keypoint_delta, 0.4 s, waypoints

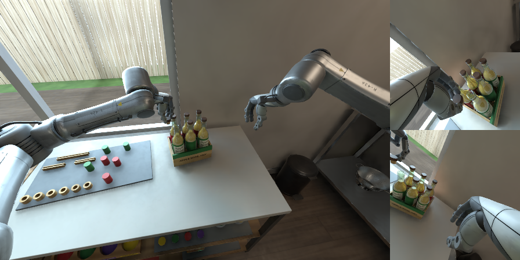R 226 355 461, 0 100 0, -17 0 99, 35, tips 14 25 134, 26 76 136, 7 77 135, -11 44 71. L -122 383 531, 0 100 3, -30 3 -95, 19, tips 16 -32 134, 26 -68 136, 7 -67 135, -12 -47 60. Base. Camera 1487, 0 65 76, 100 0 0

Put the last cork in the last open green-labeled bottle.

R501500500500500495498500504t500500500m500501500r500500500 L535511512505500515499500485t502470489i497518494m500512495r500500500 B500500500
